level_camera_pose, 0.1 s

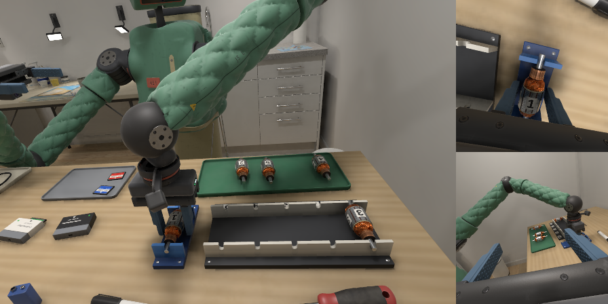R -449 89 604, 99 7 -9, -9 7 -99, 110. L -138 355 372, 0 100 0, -100 0 7, 45. Camera 1184, -5 47 88, 100 10 0
R388522401599507491491507401110 L466589343500600500400500507045

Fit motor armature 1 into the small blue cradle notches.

L466589343500600501400500507052
